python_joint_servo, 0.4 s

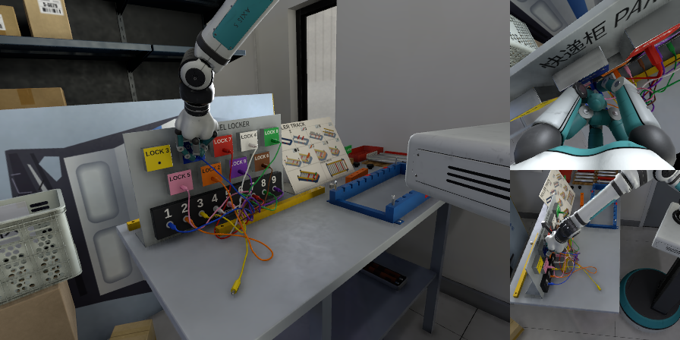R joints -48 44 82 140 -33 50, 616 486 242, 55 9 -83, -73 -44 -53, 25, tips 0 16 121, 10 4 144, -15 -21 74, 12 -15 96, -13 3 145. Torso joints 765. Base. Camera -130 504 386, 94 -23 -27, -26 -96 -7
arm.servo_j([-0.836, 0.765, 1.435, 2.445, -0.573, 0.876])
arm.gripper.move(0.025)
arm.move_thumb(0.000, 0.016, 0.121)
arm.move_index(0.010, 0.004, 0.144)
arm.move_middle(-0.015, -0.021, 0.074)
arm.move_ring(0.012, -0.015, 0.096)
arm.move_little(-0.013, 0.003, 0.145)
torso.move(0.765)
base.move(0.000, 0.000, 0.000)

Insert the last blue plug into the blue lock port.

arm.servo_j([-0.831, 0.773, 1.419, 2.449, -0.572, 0.866])
arm.gripper.move(0.032)
arm.move_thumb(0.000, 0.028, 0.101)
arm.move_index(-0.006, 0.001, 0.135)
arm.move_middle(-0.013, -0.018, 0.090)
arm.move_ring(0.012, -0.017, 0.093)
arm.move_little(0.003, 0.000, 0.137)
